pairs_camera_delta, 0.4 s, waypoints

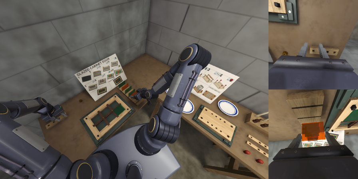R 8 38 802, -51 2 86, -70 57 -43, 84. L -563 217 697, 0 58 81, -71 57 -41, 39. Base. Camera 767, 0 -58 -81

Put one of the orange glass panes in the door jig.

R: position x=-82 y=+42 z=-46 rotation rx=-26.9 ry=-0.9 rz=-11.0 grip=-4 | L: position x=+0 y=+0 z=+0 rotation rx=+0.1 ry=+0.0 rz=+0.0 | base forward=+0 left=+0 turn_left=+0.0
